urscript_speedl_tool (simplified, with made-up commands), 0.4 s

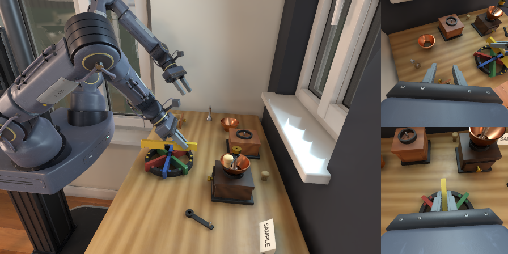R -10 444 703, 65 76 -5, -8 0 -100, 11. L -12 343 1008, 58 71 -40, -57 0 -82, 40. Base. Camera 529, 1 47 88, 100 -3 0

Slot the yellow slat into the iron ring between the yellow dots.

right: speedl(in_tool([-0.047, 0.000, 0.054, 0.00, 0.00, 0.00]), a=5)
right: rq_move(255)
left: speedl(in_tool([0.000, 0.000, 0.000, 0.00, 0.00, 0.00]), a=5)
left: rq_move(162)
set_base([0.000, 0.000, 0.000])
